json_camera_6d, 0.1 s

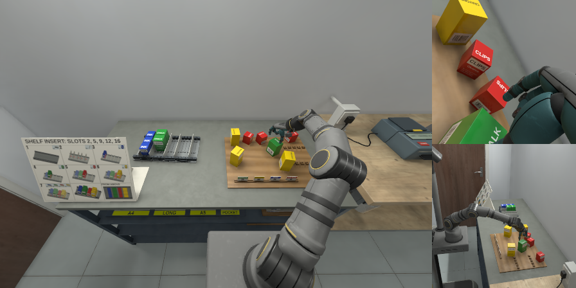R 318 -35 809, -1 69 72, -48 -64 61, 44, tips 12 1 104, 13 78 105, 5 36 62. Base. Head 0 46. Camera 682, 0 -70 -72
{"arm": {"position": [0.318, -0.035, 0.809], "rotation": [-0.878, 0.342, -0.336, -0.479, -0.635, 0.606], "gripper": 0.044, "thumb": [0.012, 0.001, 0.104], "index": [0.013, 0.078, 0.105], "middle": [0.005, 0.036, 0.062]}, "base": [0.000, 0.000, 0.000], "head": [0.000, 0.801]}

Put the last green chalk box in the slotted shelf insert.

{"arm": {"position": [0.333, -0.033, 0.810], "rotation": [-0.878, 0.343, -0.333, -0.478, -0.634, 0.608], "gripper": 0.044, "thumb": [0.012, 0.000, 0.104], "index": [0.013, 0.079, 0.105], "middle": [0.005, 0.037, 0.062]}, "base": [0.000, 0.000, 0.000], "head": [-0.001, 0.801]}
